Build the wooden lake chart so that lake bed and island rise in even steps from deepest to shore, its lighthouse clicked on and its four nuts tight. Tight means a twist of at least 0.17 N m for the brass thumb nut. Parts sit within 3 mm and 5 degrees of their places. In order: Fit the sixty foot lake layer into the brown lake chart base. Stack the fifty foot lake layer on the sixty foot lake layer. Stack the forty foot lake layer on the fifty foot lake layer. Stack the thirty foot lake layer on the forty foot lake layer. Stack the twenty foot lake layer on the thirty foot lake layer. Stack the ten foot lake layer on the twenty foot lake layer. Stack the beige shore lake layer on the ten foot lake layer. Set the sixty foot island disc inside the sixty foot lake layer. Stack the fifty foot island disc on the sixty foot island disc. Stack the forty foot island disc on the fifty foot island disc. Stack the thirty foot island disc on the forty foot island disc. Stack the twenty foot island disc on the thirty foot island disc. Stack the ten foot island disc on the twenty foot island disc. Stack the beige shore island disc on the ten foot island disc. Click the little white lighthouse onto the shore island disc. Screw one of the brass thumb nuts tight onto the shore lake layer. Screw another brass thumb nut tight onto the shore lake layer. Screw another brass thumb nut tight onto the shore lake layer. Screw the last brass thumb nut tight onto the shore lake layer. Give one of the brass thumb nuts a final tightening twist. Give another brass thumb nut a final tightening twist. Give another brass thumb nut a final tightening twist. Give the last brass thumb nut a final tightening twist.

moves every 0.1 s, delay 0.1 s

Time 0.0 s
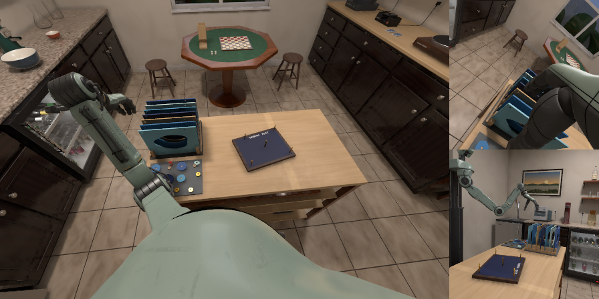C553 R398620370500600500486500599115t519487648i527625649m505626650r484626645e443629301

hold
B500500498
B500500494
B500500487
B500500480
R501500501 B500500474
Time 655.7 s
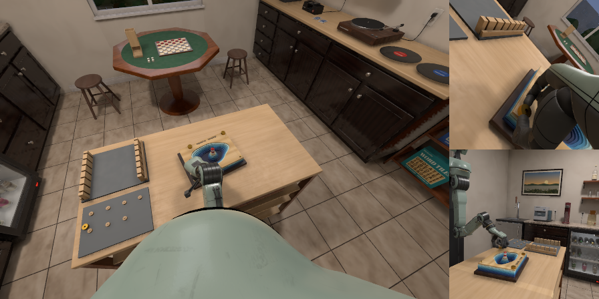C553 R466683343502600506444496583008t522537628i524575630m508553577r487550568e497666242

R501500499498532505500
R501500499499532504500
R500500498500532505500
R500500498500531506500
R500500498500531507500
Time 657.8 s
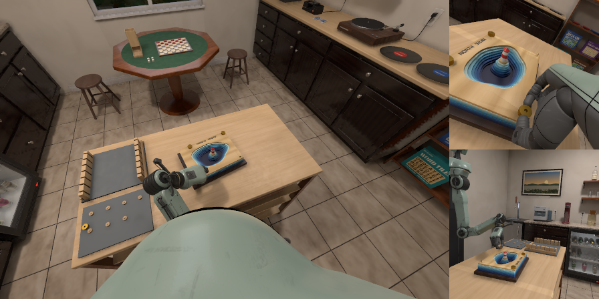C553 R466683342494597524591495541010t522536628i524576631m508554576r487552567e491666250

R500498500499488500500t500499500
R501499500498477499500t500496500i499503500
R501499501497468498500i499504500
R501499501497465497500t500498500m500500501r500499501
R501499501497465496500m500499506r500498506
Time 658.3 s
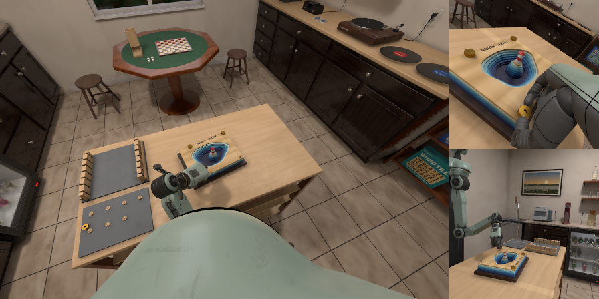C553 R465682342489598518572496569015t522532628i523579631m508554576r487552567e496666244

R500499501497466495500m500498509
R500499501498468494500m500498509r500499506
R500500501499469493500m500500507r500499506
R500500501500469493500m500500505r500499506
R500500501500468493500
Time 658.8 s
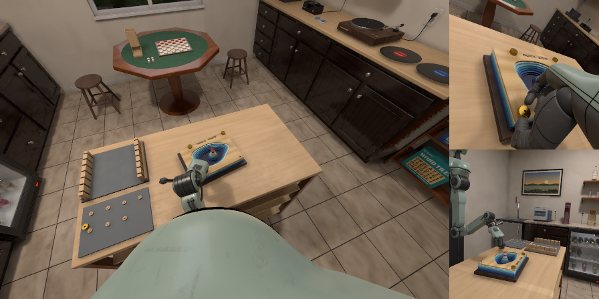C553 R466682342492600506516496599015t522532628i523581631m508552586r487549575e499666238

R500500501500468495500
R500500501501469496500
R500500501502468495500
R500500500503467494500
R499499500505466493500
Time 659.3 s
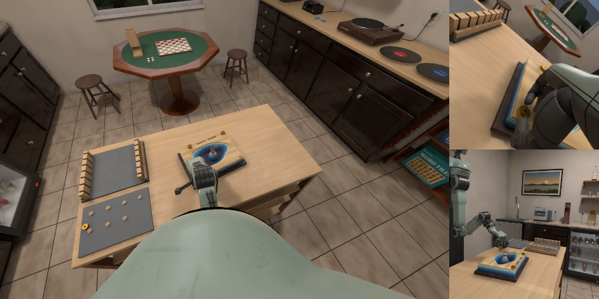C553 R466682343501600505456496590015t522532628i523581631m508552589r487549579e497666240

R499499500507466493500
R500500500508466493500
R500500500509465494500
R499500500510464495500
R500501500510464497500
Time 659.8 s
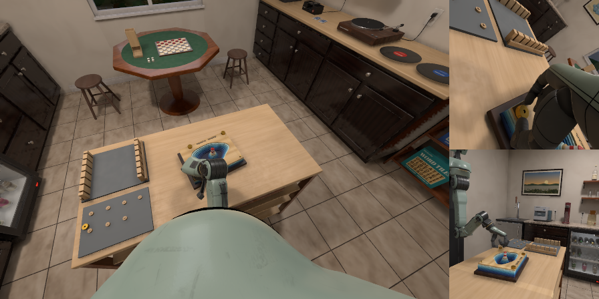C553 R466682343506598521410496544015t522532628i523581631m508552589r487549579e497666246

R500501500509463499500
R500502500506463500500
R500503500504465500500
R500503501501473500500
R500502501499483500500
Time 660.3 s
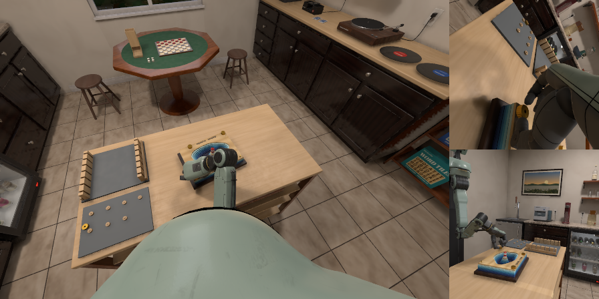C553 R464682343487593535403496475015t522532628i523581631m508552589r487549579e497665258

R500501500499492500500
R500500499
R500499500500500499500
R500500500
hold
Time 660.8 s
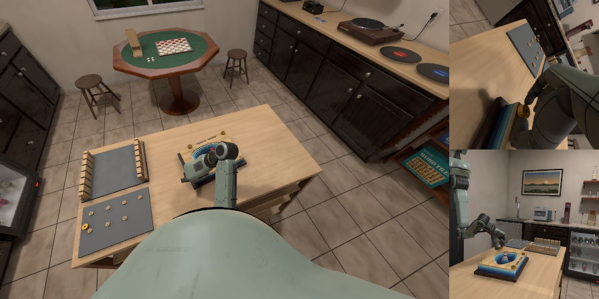C553 R464682344482593532408496460015t522532628i523581631m508552589r487549579e498664264

hold
Ri500499499
Rt500504500i500496499
R500500500500501500500t500505500i500495500
Ri500495500
R500500499500501500500t500498500i500495500
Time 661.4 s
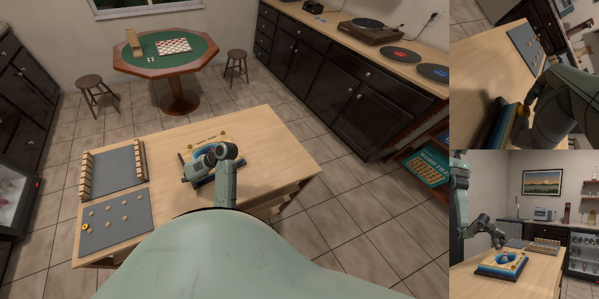C553 R464683343482593532408496461010t522535629i523577631m508552589r487549579e498664263

Rt500499499i500499499
R500500500500501500500t501503498i501497498m500500497r500500498
R501500500500506500500t501507497i501494496m500500496r500500496
R501500500500512501500i501494497
R501499500499523500500t501507498i501492497m500500496r500500497
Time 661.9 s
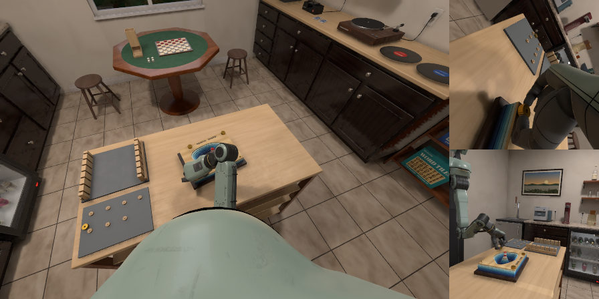C553 R465683343484593533406496467008t522536627i524575630m508552586r487549576e498664262

R501499500497533499500m500500496r500500497
R501499500494537500500m500500496r500500497
R501500500492537501500m500500496r500501497
R501500500491537503500m500500496r500501497
R501500500490537504500
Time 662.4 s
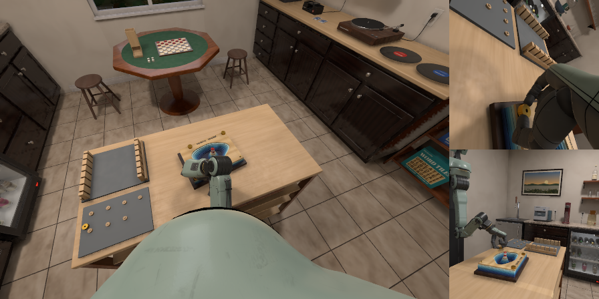C553 R466683343504597526404496529008t522537628i524575630m508552580r487549572e497666248

R501500500490536506500m500501497r500501497
R501500500491535507500
R502500499493534507500
R501500499495533507500m500501499r499501499
R501500499497532506500
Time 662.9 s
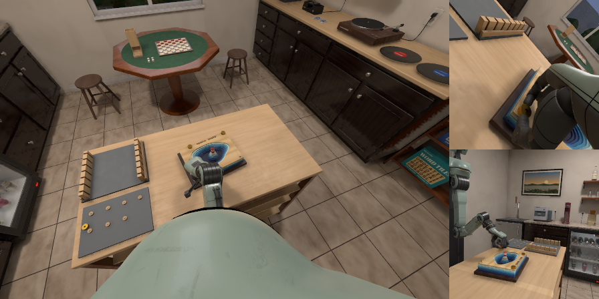C553 R466683342502600506444496583008t522537628i524575630m508553576r487551568e497666241

R501500499498532505500
R501500498499532504500
R501500498500531505500
R501500498500531506500
R501500498500532507500
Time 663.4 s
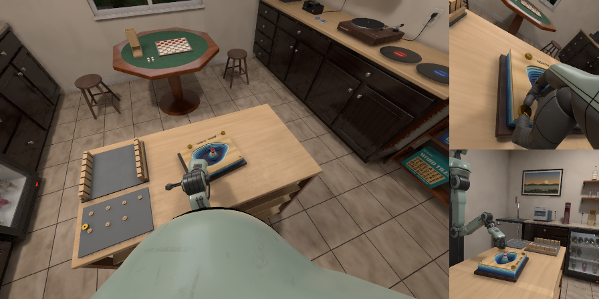C553 R466683342494600505502495600009t523537628i524575630m508554576r486551568e499666236

R500500498501532507500
R500500498502532507500
R500500498503533506500
R499500498504534505500
R499500498504535504500
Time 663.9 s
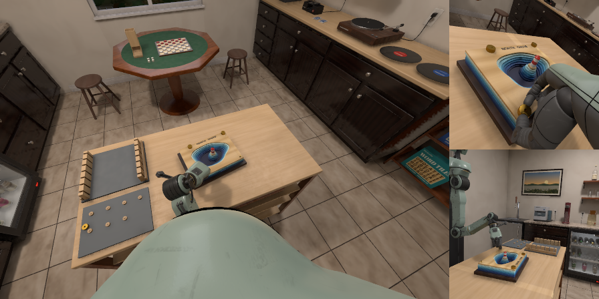C553 R466683342488598515561496579009t523537628i524575630m508554576r486551568e499666239

R499500499503534503500
R499500499501527502500
R500500499500519501500
R500500499500509500500
hold
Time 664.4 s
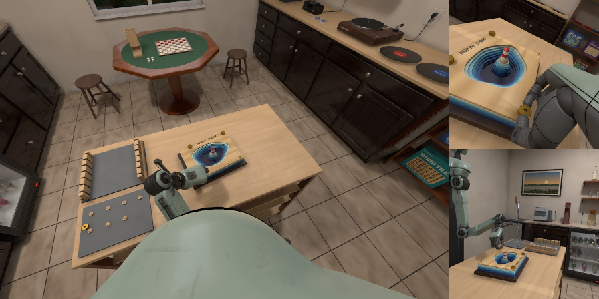C553 R466683342494597524591496540009t523536628i524575630m508554576r486551568e492666249

hold
R500499500t499505498i501494498
R500498500500499500500t500502499i501498499
R500498500500498500500t500499500i500501500
R500498500500498500500
R500497500500494500500t500499500
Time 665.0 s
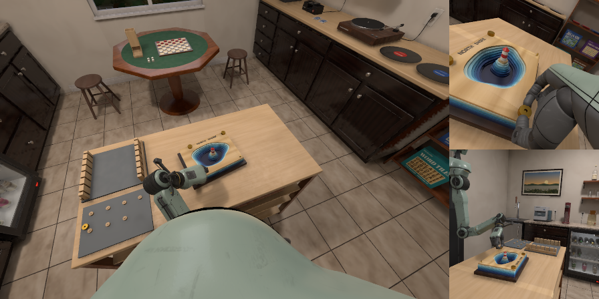C553 R466683342494597524591495541010t523536629i524575631m508554576r486551568e491665250

R500498500499488500500t500499500i500501500
R501499500498477499500t500497500i499503500
R501499501498467498500t500497500i499504500
R501499501497465497500m500499502r500499502
R501499501497465496500m500499507r500498506
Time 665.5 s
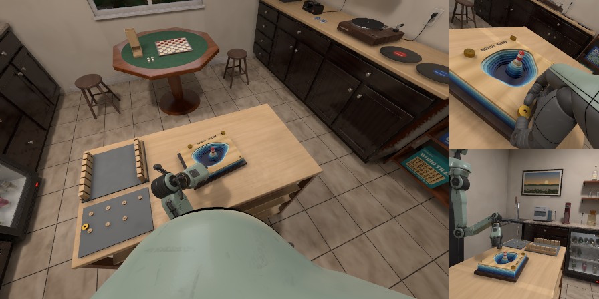C553 R466682342489598518572496569015t523533628i523579631m508554576r486551568e496666243

R500499501497466495500i500501500m500498509r501499506
R500499501498468494500m500499509r501499507
R500500501499469493500m500500506r501499506
R500500501500468493500m500501504
R500500501500468493500r500499503
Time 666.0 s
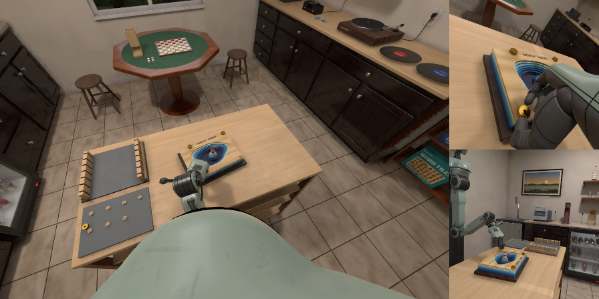C553 R466682342492600505517496599015t523532628i523581631m508552587r487549577e499666237

R500500501500469495500
R500500501501469496500m500500501
R500499501502468496500
R500499501503467494500
R500500500505466493500
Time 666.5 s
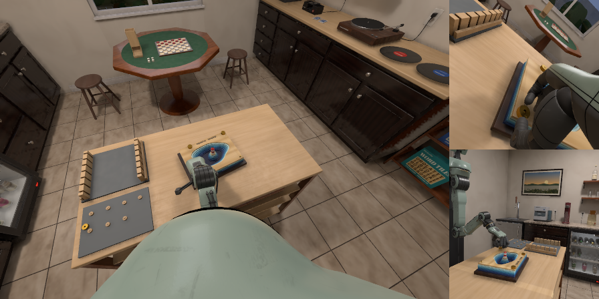C553 R466682342500600505457496590016t523532628i523581631m508553589r487548580e497666240

R499500500507466493500
R499500500508466493500
R499500500510465494500
R500500500511464495500
R500500500510464497500
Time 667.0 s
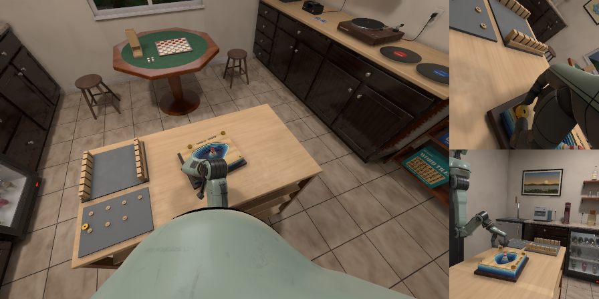C553 R466682343505597522410495544016t523532628i523581631m508553589r487548580e497666246

R500501500509463498500
R500503500506463500500
R500503500503465500500
R500502500501473500500
R500502501499483500500
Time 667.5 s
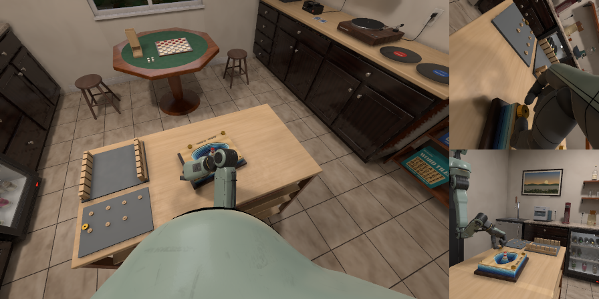C553 R465682343487593535403496475016t523532628i523581631m508553589r487548580e497665258

R500501500499492500500
hold
hold
hold
Rt499502500i500498500
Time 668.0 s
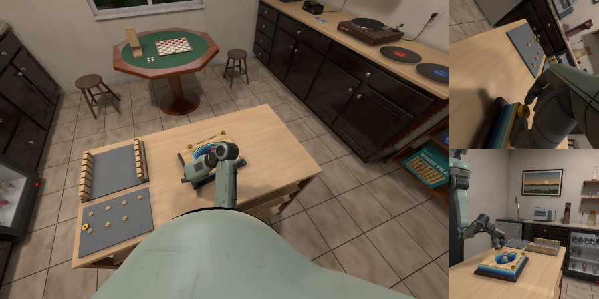C553 R464683343481593532408495460016t523532628i523581631m508553589r487548580e498664263

R500500500500501499500t500505500i501495500
Ri501495500
R500500500500501500500i501495500
Rt500498500i500499500
R500501500500501500500t500501499i500497498m500500498r500500498
R500501500500506500500t501505498i501494497m500499496r500500496
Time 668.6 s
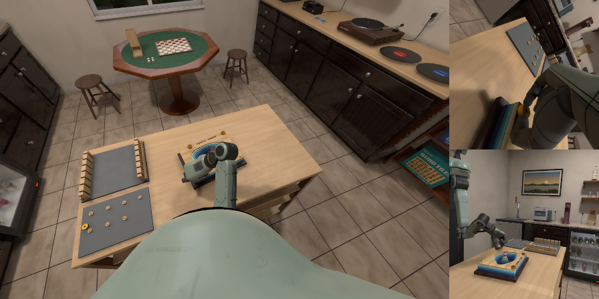C553 R464683343482593532408496462010t522535629i524576631m508553589r487548580e498664263

R500500500500512500500
R500500500499523500500t500503499i500496499m500500496r500500496
R501500500497532500500i500497499m500500496r500500497
R501500500495536500500m500500496r500500497
R500500500492537501500t501503499i501495499m500500496r500501497
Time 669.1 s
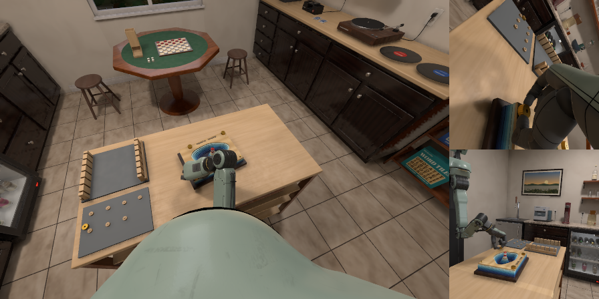C553 R465683344494594533400496494009t522536628i524575630m508552584r487548574e497665254

R501500501490537502500t501504498i501494498m500500496r500501497
R501500501490537504500t501506498i501493497m500500496r500501497
R501500500491536506500m500501497r500501497
R501500500491534507500t500507498i501493497m500501498
R502500500493533507500m500501498r500501498
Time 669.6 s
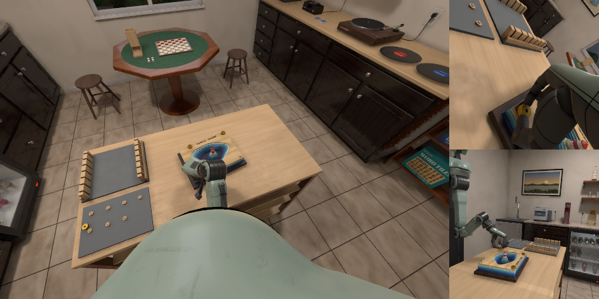C553 R466683343506599515421496561008t522536628i524575630m508553578r487550570e497666244

R502500499495533507500m500501499r499502499
R501500499497533506500
R501500499498532505500
R501500499499531505500
R501500499500532505500
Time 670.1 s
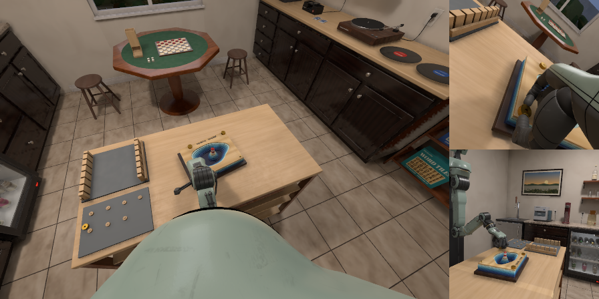C553 R466683342498600504478496597009t522537629i524575630m508554576r486552568e499666237

R501500498500532506500
R501501498500531507500
R501501499501531507500
R500500498502532507500
R500500498503533506500
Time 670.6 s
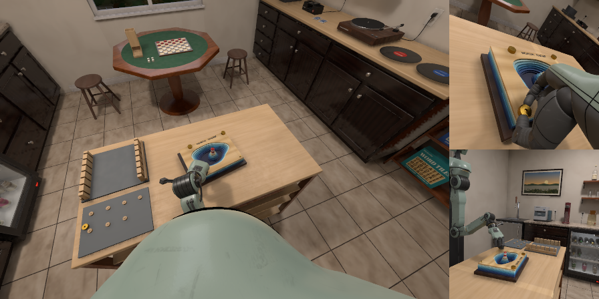C553 R466683342490599508532496595009t522537629i524575630m508554576r486552568e499666237

R500501498504534505500
R499501499504535504500
R499500499503535503500
R500500499502528502500
R500500499501518501500
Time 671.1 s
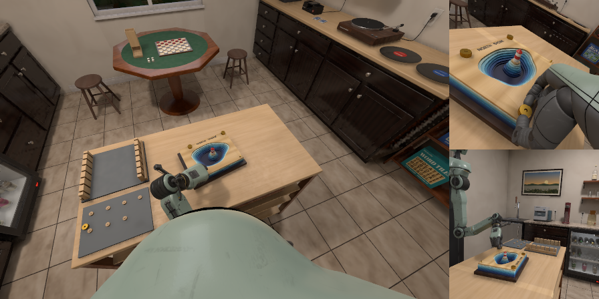C553 R466683342491597522583495555009t522537629i524575630m508554576r486552568e494666246

R500500499500509500500
hold
hold
R501499500t500505498i501494498
R501498500499498501500t500502499i500498499
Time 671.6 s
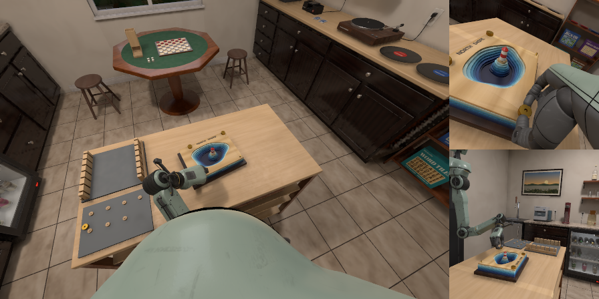C553 R466683342495597525592495539009t522537629i524575630m508554576r486552568e491665250

Rt500499500i500501500
R500498500500498500500
R500498500500494500500i500501500
R500498500500487500500t500499500i500501500
R501498500499476499500t500496501i499503500
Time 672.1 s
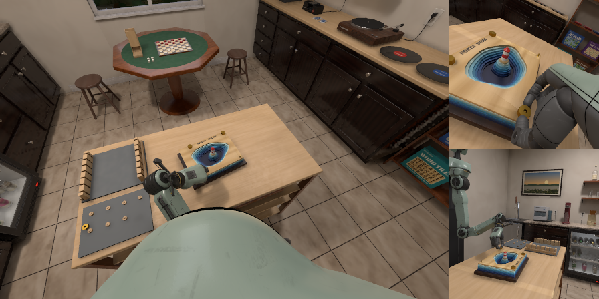C553 R466683342493597523590496544011t522535629i524576631m508554576r486552568e492666249

R501498501497468498500t500496500i499504500
R501499501497465497500t500498499m500499503r500499502
R500499501497465496500t500500499m500499507r500498506
R500499501497466495500m500500507r500499506
R500500501498467494500m500500507r500499507
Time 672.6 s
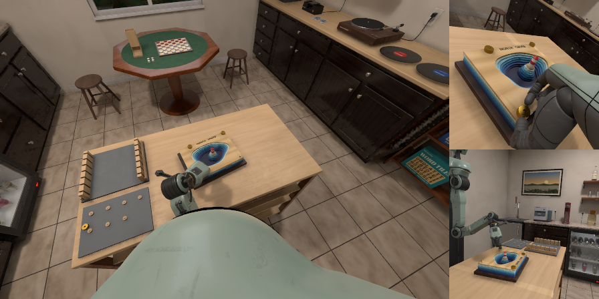C553 R466682342488599512551496586016t522531629i523581631m508553579r486551570e498666240

R500500501499468493500m500500506r501499506
R500499501500469493500m500499505r501498505
R500500501500469494500
R500500501500469495500m500500502
R500500501501469496500
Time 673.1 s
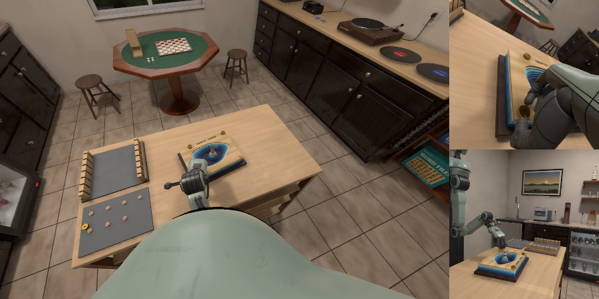C553 R466682342496600504492496600016t522532628i523581631m508552588r487548579e498666237

R500500501502468495500
R500500501503466494500
R499499501505466494500
R499499501507466493500
R500500499509466493500
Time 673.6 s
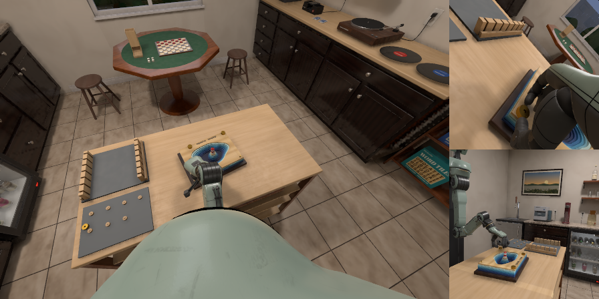C553 R466682343503600509435496576016t522532628i523581631m508553589r487548579e497666243

R500500499510465494500
R500500500510464495500
R500500500510463497500
R499501500509463499500
R500503500506463500500
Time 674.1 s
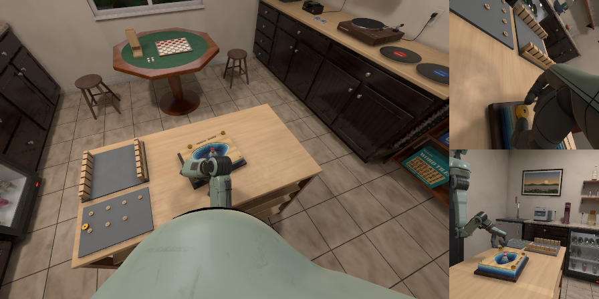C553 R465682343498595532401495509016t522532628i523581631m508553589r487548579e497666252

R500503500503465500500
R500503501501473500500
R500502501500483500500
R500501500499492500500
hold
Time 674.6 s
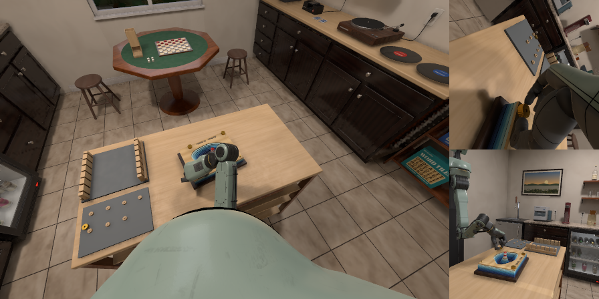C553 R464683343482593533408495461016t522532628i523581631m508553589r487548579e498664263

hold
R500500500500501499500t500502500i500497499
Rt500505500i501494499
R499500499500501500500i501495500
R500500499500501500500i501495500
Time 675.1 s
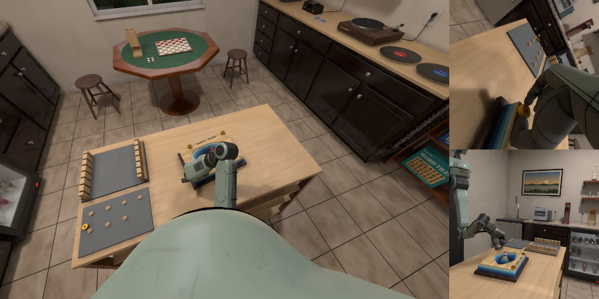C553 R465683343482593532408496460013t522534629i523578630m508553589r487548579e498664263

Rt500499500i500499500
R500500500500502500500t500502498i500497498m500500498r500500498
R500500500500506500500t501506497i501493497m500499496r500500496
R500500500500512500500t501508497
R501500500499523500500i501492497m500500496r500500496
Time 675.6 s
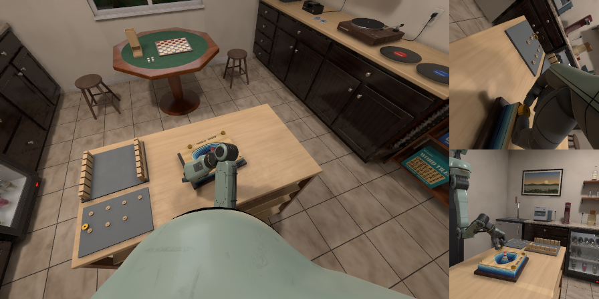C553 R465683343483593532406496465008t522536628i524574630m508553588r487548577e498664262

R501500500497533499500m500500496r500500497
R501500500494538499500m500500496r500500497
R501500501492538501500m500500496r500501497
R501500501491537503500m500500496r500501497
R501500500490535504500
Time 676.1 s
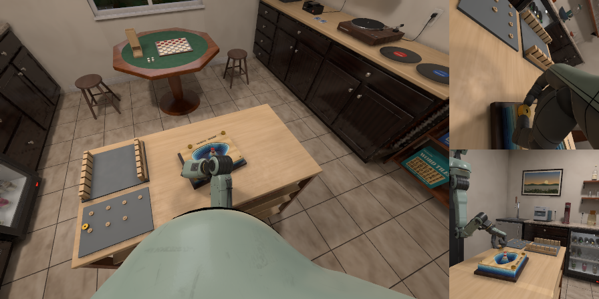C553 R466683343503596528403496523008t522536628i524575630m508552581r487549572e497666248

R502500500490534506500m500500497r500501497
R502500500491535507500
R502500500493535507500m500501498r500501498
R502501499495534507500m500502498r499502499
R502501499497533506500
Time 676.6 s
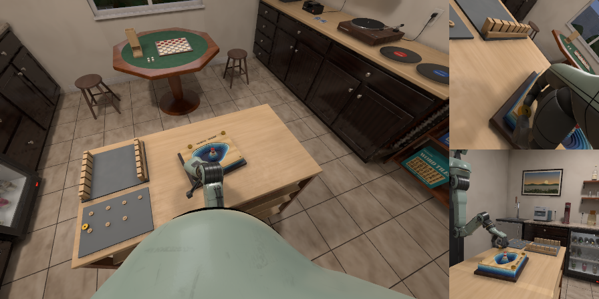C553 R466683343503600507439496579008t523536628i524575631m508553577r487550568e497666241

R502501499498532505500
R502500498499532504500
R501500498499532505500
R501501498500532506500
R502501498501532507500
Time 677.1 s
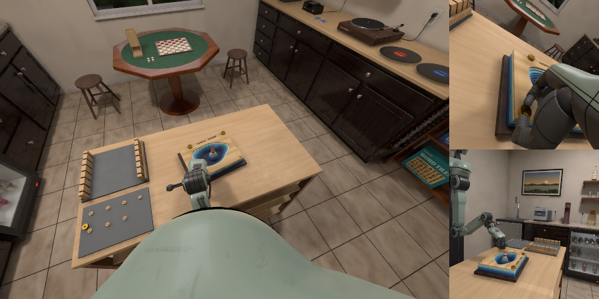C553 R466683342495600504497496600009t523536628i524575631m508554575r486552567e499666236

R501501498501532507500
R501501498502532507500
R501501497503533506500
R500501497503534505500
R499501498503536504500
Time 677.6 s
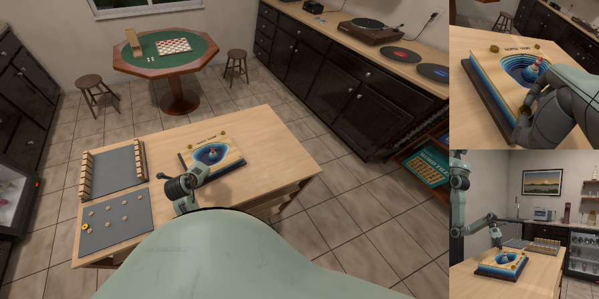C553 R466683342488598514556495582009t523536628i524575631m508554575r486552567e499666239

R499501498502536503500
R499500498501529501500
R500500499501520500500
R500500499500510500500
hold
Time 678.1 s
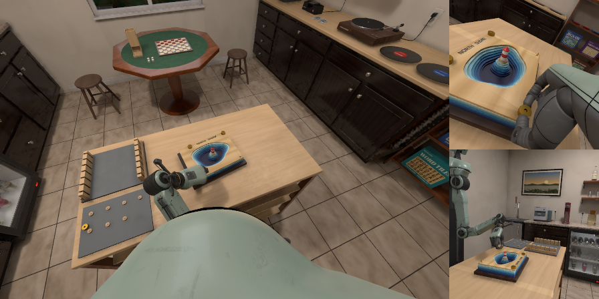C553 R466683342495597525593495537009t523536628i524575630m508554575r486552567e490665251

hold
R500499499t499506498i501493497
R500498500500498500500t500502499i501497499
Rt500499500i500501500
R500498499500497501500
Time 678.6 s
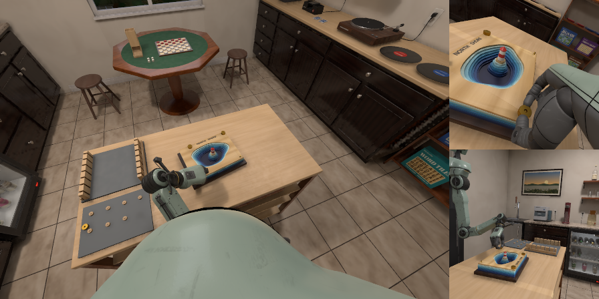C553 R466683342496597524593495537009t523536629i524575631m508554575r486552567e490665251

R500498500500493501500t500499500
R501498500500487500500t500499500i500501500
R501498500499477499500t500497500i500502499
R501499501497468498500t500496499i499504499
R501499501497464497500t500498500i499504500m500499503r500499503
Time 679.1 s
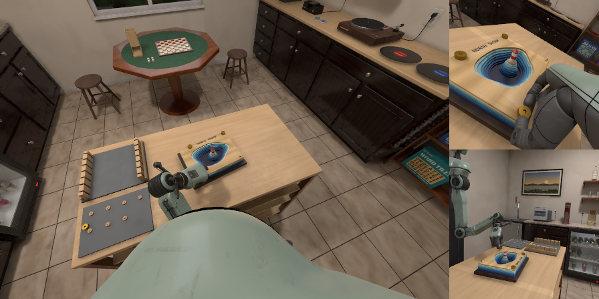C553 R466682342490597520579496561013t523533628i524578630m508554575r486552567e494666246

R501499501497464496500m500499507r500499506
R500499501497466495500r500499506
R500500501498467494500t499500500m500500507r500499506
R500500501499468493500m500500507r501499505
R500499501499468493500m500499506r501498505
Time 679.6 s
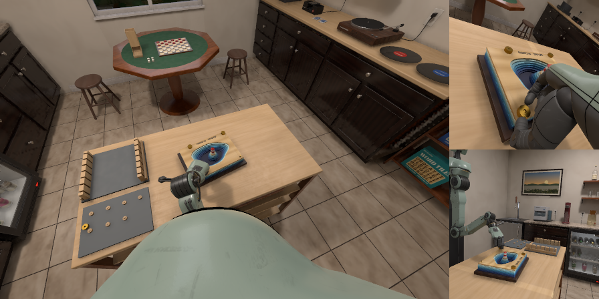C553 R466682342491599507525496597016t523532628i523581631m508553584r486550575e499666238

R500500501499468494500
R500500502500468495500r500499502
R500500501501468496500m500500501
R500499501502468496500
R500499501503468494500
